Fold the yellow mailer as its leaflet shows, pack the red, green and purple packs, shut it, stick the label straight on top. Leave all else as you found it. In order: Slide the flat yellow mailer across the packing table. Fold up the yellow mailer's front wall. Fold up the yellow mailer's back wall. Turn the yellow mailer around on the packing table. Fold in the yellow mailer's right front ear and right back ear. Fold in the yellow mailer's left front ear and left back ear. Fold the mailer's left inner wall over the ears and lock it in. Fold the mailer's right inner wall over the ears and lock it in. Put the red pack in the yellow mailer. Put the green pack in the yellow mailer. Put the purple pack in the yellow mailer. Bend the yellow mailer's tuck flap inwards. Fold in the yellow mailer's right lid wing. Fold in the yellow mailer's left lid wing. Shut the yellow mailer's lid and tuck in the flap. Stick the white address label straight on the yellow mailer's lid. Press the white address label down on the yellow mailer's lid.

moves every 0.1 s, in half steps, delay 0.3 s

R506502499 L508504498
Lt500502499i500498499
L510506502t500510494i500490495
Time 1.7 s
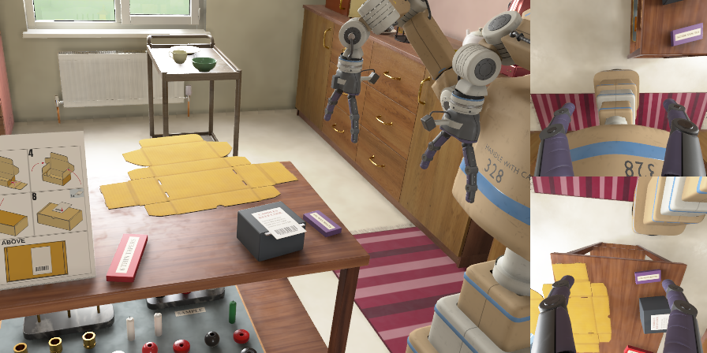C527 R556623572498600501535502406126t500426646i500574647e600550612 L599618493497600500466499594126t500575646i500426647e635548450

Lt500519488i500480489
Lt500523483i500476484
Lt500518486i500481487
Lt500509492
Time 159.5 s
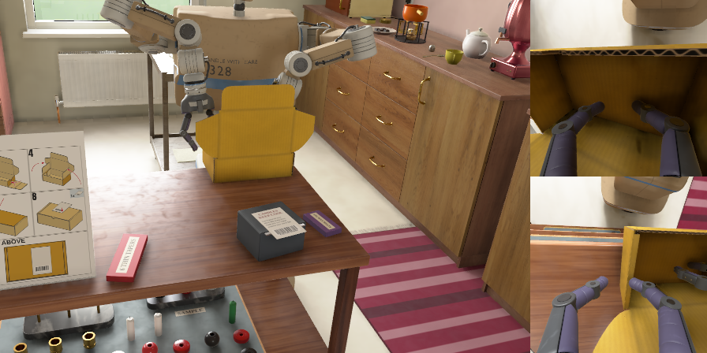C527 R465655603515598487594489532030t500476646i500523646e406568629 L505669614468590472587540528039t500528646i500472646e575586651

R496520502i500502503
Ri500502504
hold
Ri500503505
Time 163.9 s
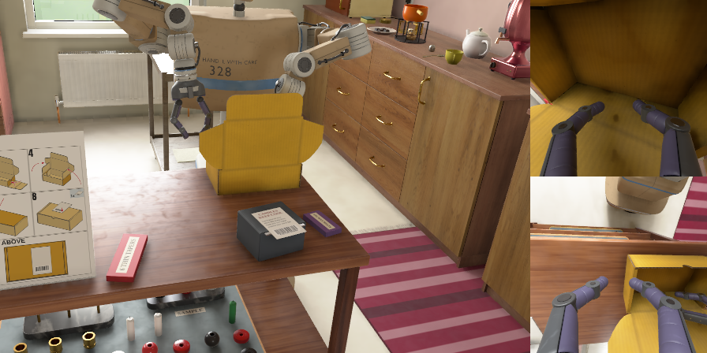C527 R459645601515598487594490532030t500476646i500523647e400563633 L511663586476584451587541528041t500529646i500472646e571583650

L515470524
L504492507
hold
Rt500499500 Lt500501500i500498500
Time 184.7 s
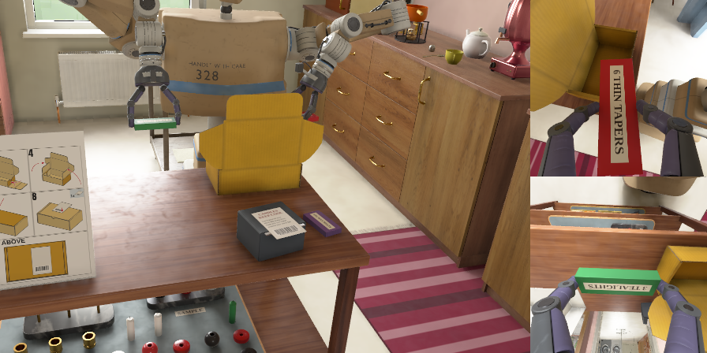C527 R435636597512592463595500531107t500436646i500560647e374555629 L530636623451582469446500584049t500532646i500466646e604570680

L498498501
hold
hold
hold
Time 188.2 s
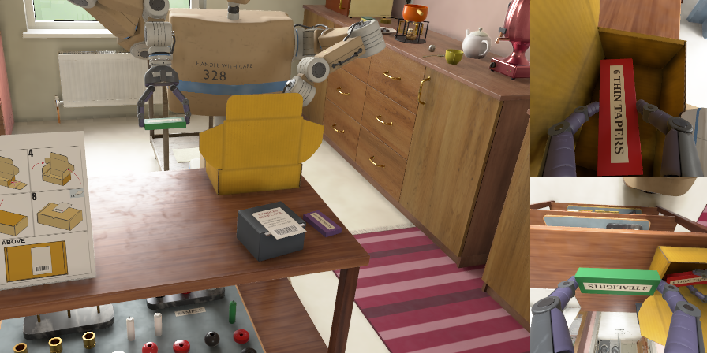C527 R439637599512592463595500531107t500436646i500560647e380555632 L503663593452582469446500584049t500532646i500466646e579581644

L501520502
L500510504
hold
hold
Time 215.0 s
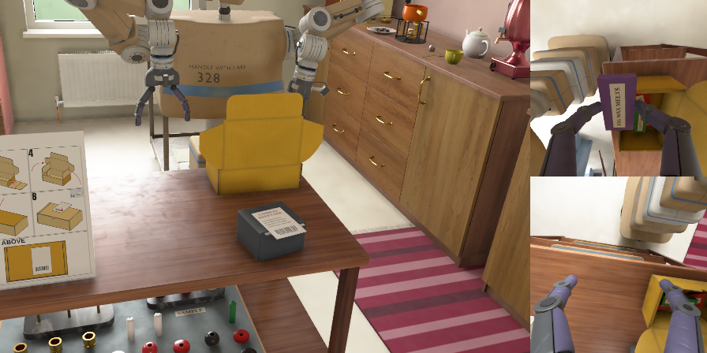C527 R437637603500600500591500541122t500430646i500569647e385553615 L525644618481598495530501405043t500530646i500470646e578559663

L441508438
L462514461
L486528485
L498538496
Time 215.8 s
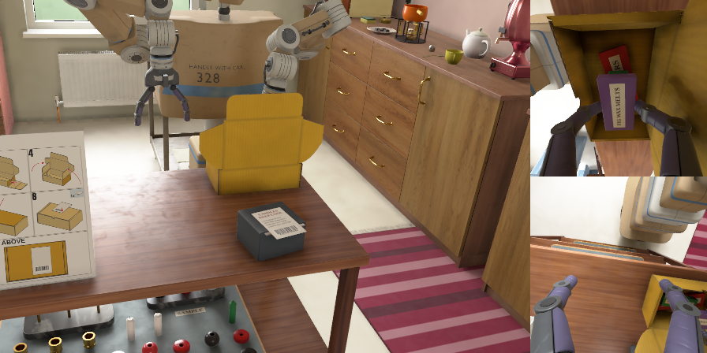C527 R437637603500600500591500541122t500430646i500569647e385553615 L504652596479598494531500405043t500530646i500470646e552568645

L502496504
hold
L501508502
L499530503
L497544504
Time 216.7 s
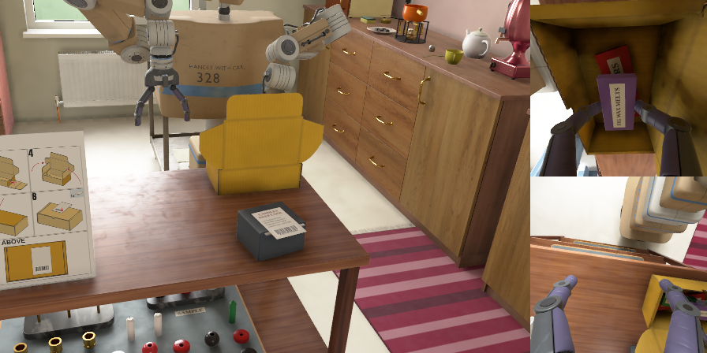C527 R437637603500600500591500541122t500430646i500569647e385553615 L504658596479598493531500405043t500530646i500470646e552572643

L502504504
hold
hold
hold
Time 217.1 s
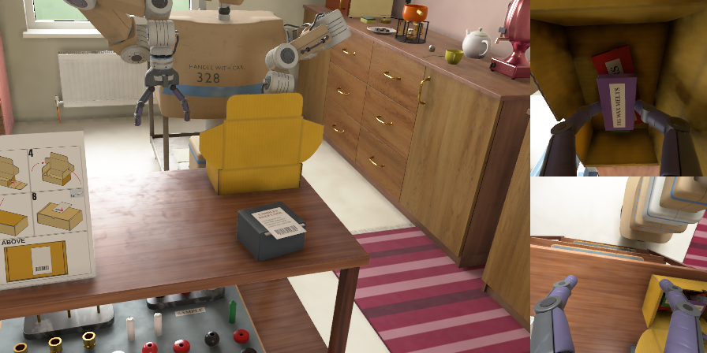C527 R437637603500600500591500541122t500430646i500569647e385553615 L504664596479598493531500405043t500530646i500470646e552575642

hold
L503496501
L504494500
L504492500
hold
L502496504
hold
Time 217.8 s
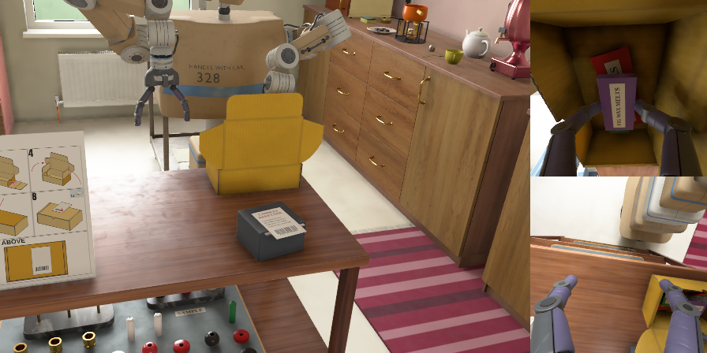C527 R437637603500600500591500541122t500430646i500569647e385553615 L504664596479598493531500405043t500530646i500470646e552575642

Lt500492498i500512497
Lt500496499i500505499
Lt500501500i500499500
Lt500503500i500498500
Lt500504500i500496500
Lt500506500i500494500
Li500495500
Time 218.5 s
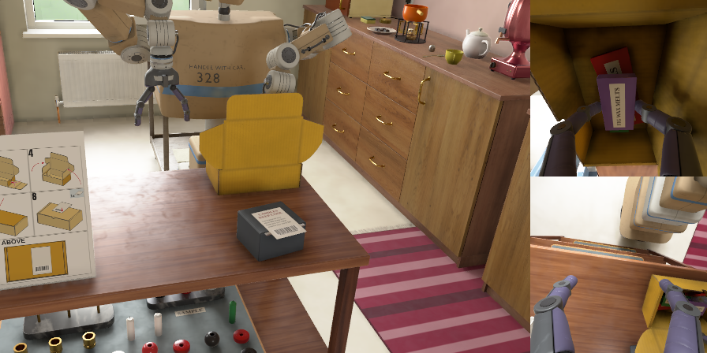C527 R437637603500600500591500541122t500430646i500569647e385553615 L504663596479598493531500405045t500531646i500469646e552575642

Li500497500
hold
L501486502
L501470502
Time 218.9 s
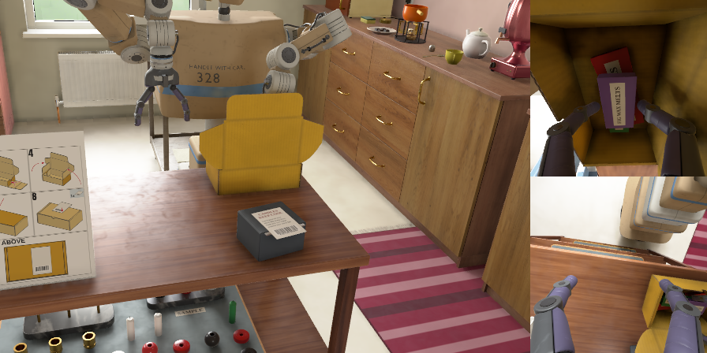C527 R437637603500600500591500541122t500430646i500569647e385553615 L504663596479598493531500405056t500537646i500464646e552575642

L501452502
L500440504
L502428504
L502420504
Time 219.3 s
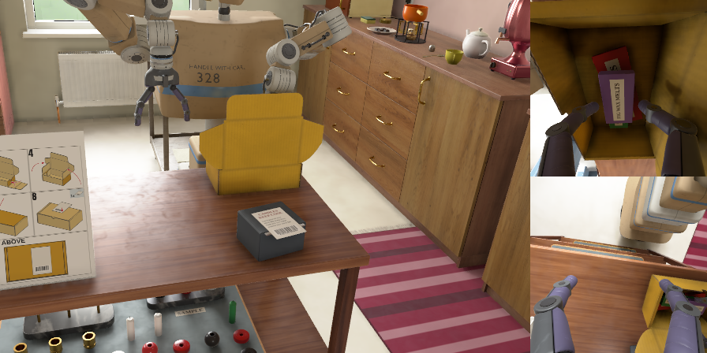C527 R437637603500600500591500541122t500430646i500569647e385553615 L504661595479598493531500405058t500537646i500463646e552574643

L502436504
hold
L501492502
hold
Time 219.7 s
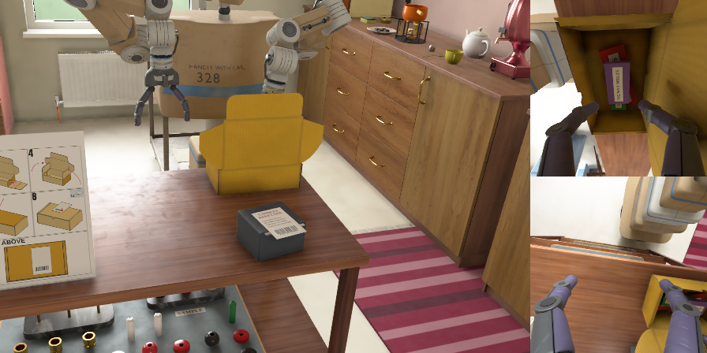C527 R437637603500600500591500541122t500430646i500569647e385553615 L504645595479597493531500405058t500537646i500463646e552566646

Rt500502500i500498500 L500498504t500503500i500497500
R512488489511512490500t500512500i500488500 L510502533496500513500t500506500i500494500e558502513
R528478472527528477500 L521506570491500530500
R540472459535540468500t500509500i500489500 L531510587485500541500
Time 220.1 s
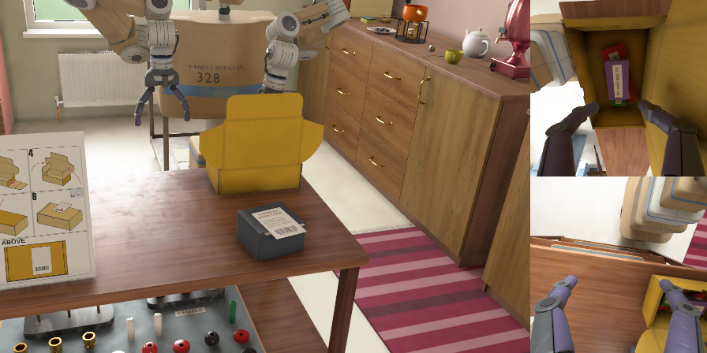C527 R437637603500600500591500541122t500430646i500569647e385553615 L504643595479598493531500405058t500538646i500463646e551564647

R542472456536542466500t500505500i500489500 L538510579485502546500
R540472455538544465500t500504500i500489500 L541510567485502546500
R538472456538544465500t500505500i500489500 L546510555486500548500
R539472458538544465500t500507500i500489500 L551512537486500548500
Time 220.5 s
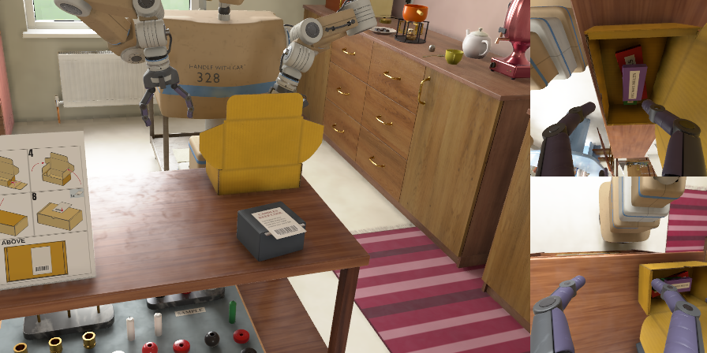C527 R442634598514598514595483524098t500442646i500557647e382558612 L507645606464592487531499405068t500543646i500458646e572567653

R540472459536542466500t500508500i500488500 L557512518486500548500
R539474458538542465500t500508500i500488500 L561512500485500546500
R539474458538542465500t500508500i500488500 L566512488485500546500e541568567
R538474460538544465500t500508500i500488500 L566512475486500543500
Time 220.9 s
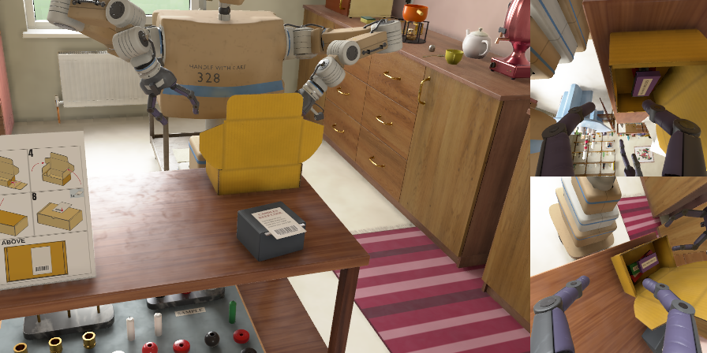C527 R452627588548582531588456482075t500450646i500542647e377568608 L517647616433571478531500405069t500543646i500457646e599583671

R539474462538544465500t500510500i500487500 L565510464487500540500
R538474460537544463500t500512500i500494500 L546510467491500530500
R539474462537542463500t500512500i500494500 L521510480494500514500
R540474464538542465500t500513500e480572506 L492508488496500506500
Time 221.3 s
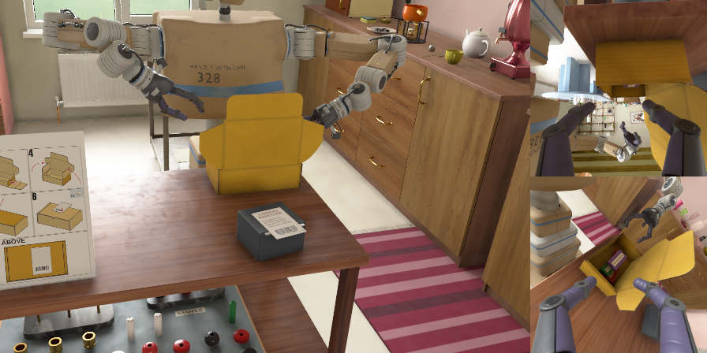C527 R460622580571562533569448450054t500459646i500530647e373581604 L528649614417548473531500405069t500543646i500457646e608598685

R542474463538544465500t500503499i500493498e483566506 L472510490
R529480474527532473500t500501500i500499500 L471506492
R513490491512516485500t500503500
R504494503
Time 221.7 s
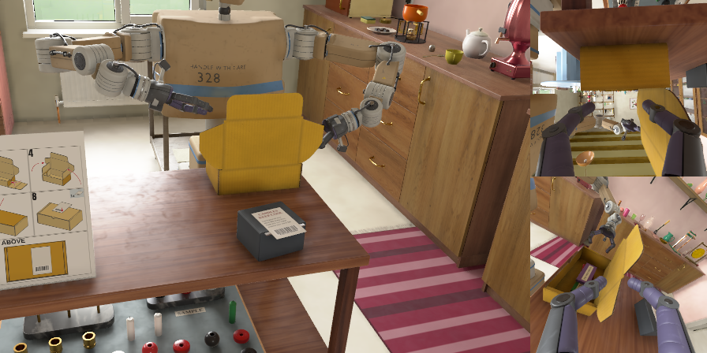C527 R470616570593531518531455417028t500476646i500521647e367596604 L533651608411534471531500405069t500543646i500457646e608604684

Ri500501500
hold
hold
hold
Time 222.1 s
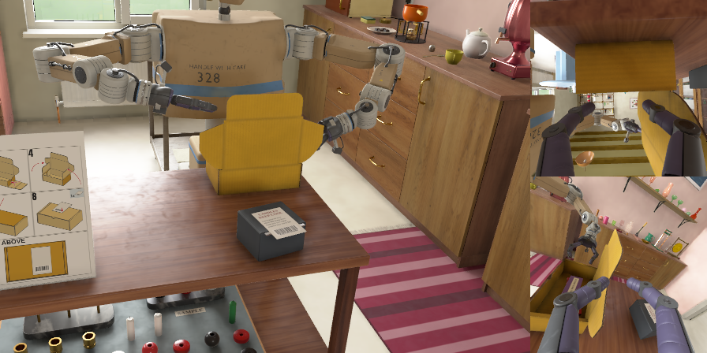C527 R473614567597521510518460410025t500478646i500520647e365602606 L530652607411534471531500405069t500543646i500457646e607605682

R502498504 L498498501
hold
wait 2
R523496510 L504506503
R543496518 L505516502
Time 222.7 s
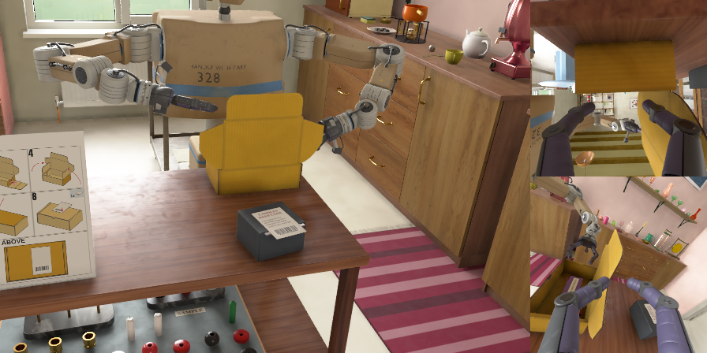C527 R473614567597521510518460410024t500479646i500520647e365603606 L530652607411534471531500405069t500543646i500457646e607605682

R549498522 L501522502
R543498518 L496522500
R530496514497500499500 L493518499
R516496510491500500500 L494518501
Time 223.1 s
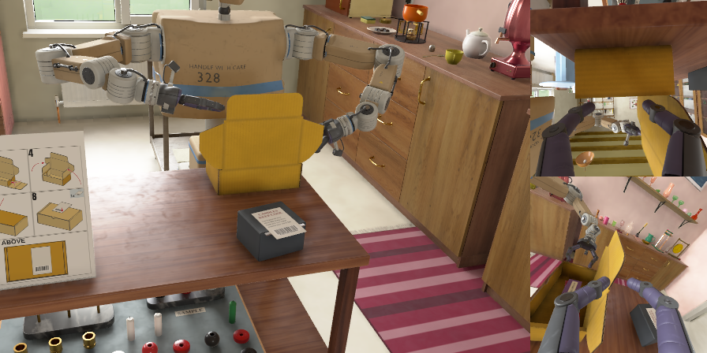C527 R479614569597521510518460410024t500479646i500520647e367603604 L531654607411534471531500405069t500543646i500457646e607606682

R507498505474496498500
R502498504453492495500 L497518504503500496500i500500501
R500496504436486493500 Lt500501501
R500496504426484491500
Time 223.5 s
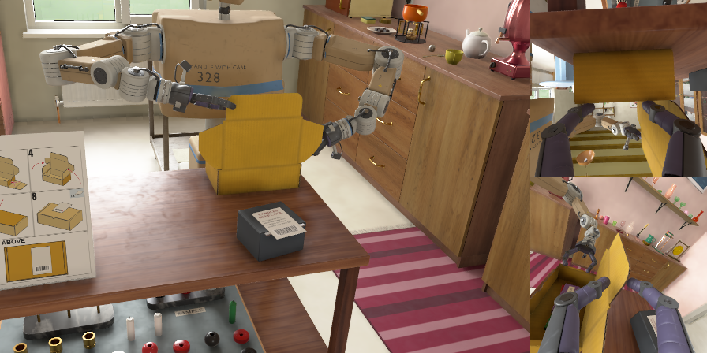C527 R484614572597521510518457411024t500479646i500520647e371603602 L530656606410533471531499405069t500543646i500457646e606607680

R500496504421484491500e498488501
R498498505425486494500 Li500500501
R495498512427488495500
R493502517432490495500
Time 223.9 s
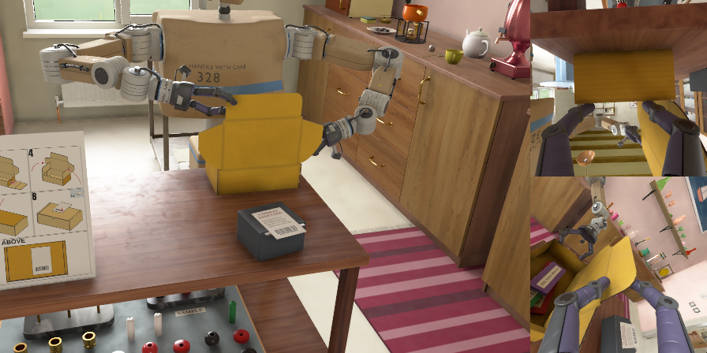C527 R485614572597520509522421443024t500479646i500520647e370603602 L530656606410533471531499405069t500543646i500457646e606607680

R493506522430492495500
R494510523430492495500e481492512 Li500500501
R493512522433492496500i500498500
R495514516433492496500 Lt500501500
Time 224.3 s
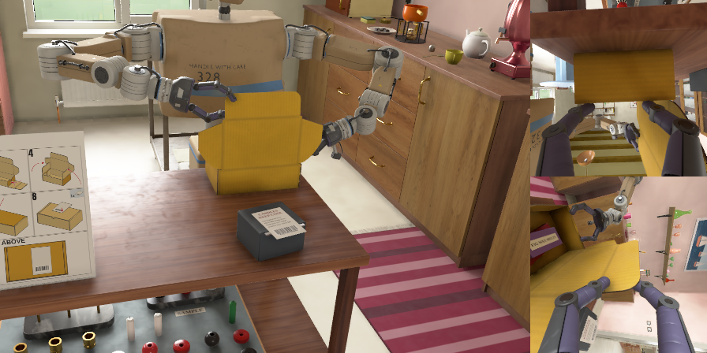C527 R484614575598521507521403491025t500479646i500521647e368601604 L530656606410533471531499405069t500543646i500457646e606607680

R496516513431492497500i500497500
R497518511430490500500t500500499i500497500
R498520510428492501500i500496500
R499522507429492503500
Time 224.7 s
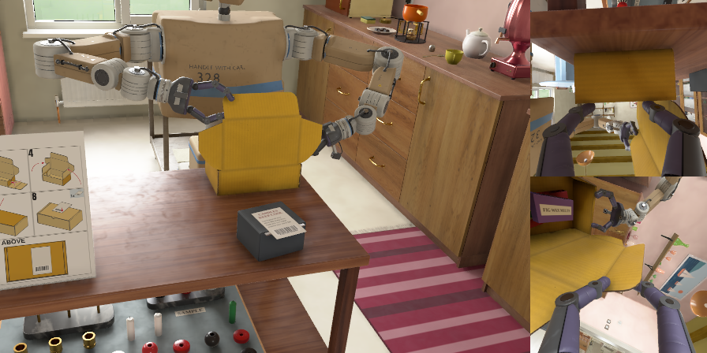C527 R483617578598519503517409538026t500480647i500522646e365600606 L530656606410533471531500405069t500543646i500457647e606608680

R498522505428492504500
R501522502426492504500i500498500
R502522499423492504500t500505498i500494498e502496499 Li500499501
R503522496420492505500t500509497i500489497
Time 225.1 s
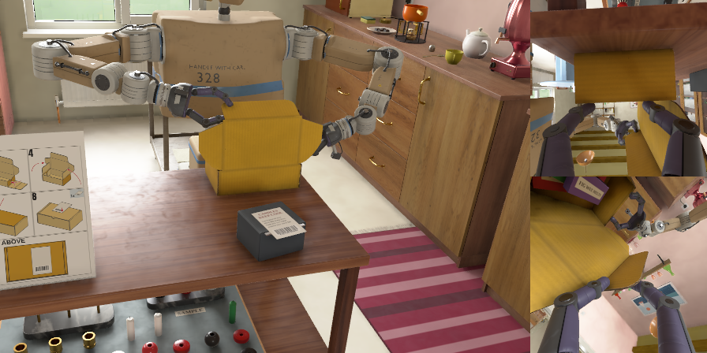C527 R482620580598520500513438578026t500479646i500521646e363601607 L530656606410533471531500405069t500544646i500457647e606608680

R501518497430492504500t500511497i500486496
R502512499445494503500t500511496i500484494
R500504500467496501500t500509497i500485495
Rt500506498i500489496
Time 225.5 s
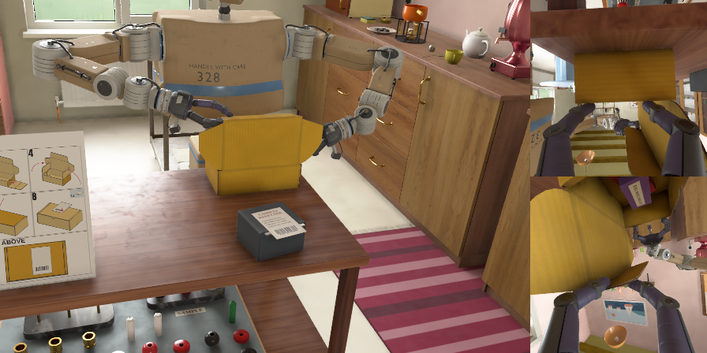C527 R482625580598521495508486599024t500480646i500521646e363601607 L530656606410533471531500405069t500543646i500457647e606607680

R498494501503500501500t500504499i500493498
R499490503516502501500t500503499i500497499
R499484503539506498500t500502500i500498500 Li500498500
R498478505562508497500i500499500
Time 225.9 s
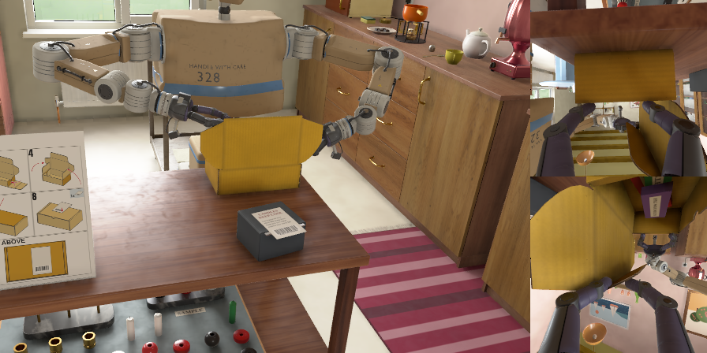C527 R482627579598520494506505600019t500482645i500517645e363602607 L530656606410533471531500405069t500544646i500457647e606607680

R497478504573510498500t500501499
R500476504575510497500i500500501
R501480502573512498500t500500499e502496499
R501484502572512499500i500501501e502496499
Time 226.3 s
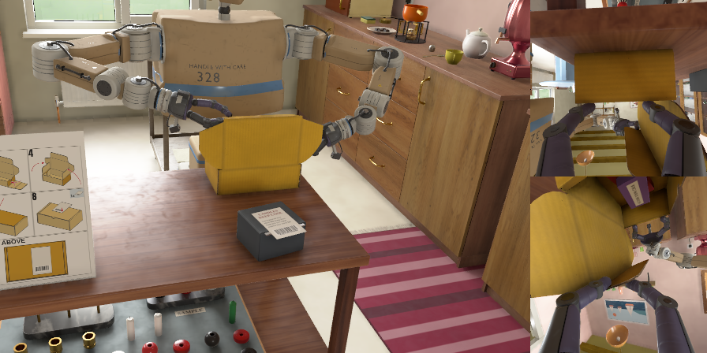C527 R482624580598521497509471595020t500481646i500517645e363602607 L530656606410533471531500405069t500543646i500457647e606607680

R503486501573512498500e504494495
R503488501576512499500t500501500e506500495
R502486499575512502500t500499501i500503501 Lt500501500
R501486497571512502500
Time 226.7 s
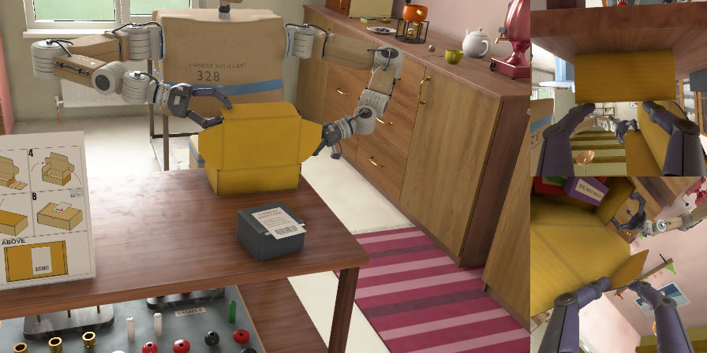C527 R482621580598520499515432572021t500480646i500517646e363601607 L529656606410533471531500405069t500544646i500457647e606607680

R501492497562512502500t500499500i500502500
R496494497550510501500
R469494489539508502500 Li500497500
R443496480530506501500
